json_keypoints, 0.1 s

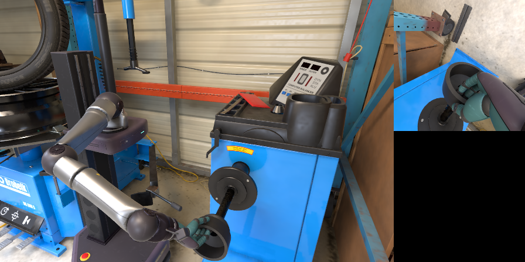R 596 -206 751, 30 95 -4, 33 -14 -93, 2, tips 16 38 124, 22 58 125, 4 52 124, -12 56 121, -26 66 109. Camera 786 -745 1304, -36 85 -38, 92 38 0
{"arm": {"points": [559.8, -320.8, 756.0, 592.2, -204.9, 761.3, 599.4, -208.0, 740.6], "thumb": [15.8, 38.1, 124.2], "index": [22.5, 58.0, 124.6], "middle": [4.0, 52.4, 124.4], "ring": [-11.7, 56.5, 121.2], "little": [-25.6, 65.8, 109.0]}}

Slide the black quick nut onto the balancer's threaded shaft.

{"arm": {"points": [559.5, -313.5, 756.6, 592.1, -197.7, 761.4, 598.6, -200.5, 742.8], "thumb": [15.9, 77.6, 100.4], "index": [19.5, 36.9, 115.1], "middle": [4.7, 44.2, 120.4], "ring": [-11.3, 50.8, 119.2], "little": [-26.7, 65.8, 109.0]}}
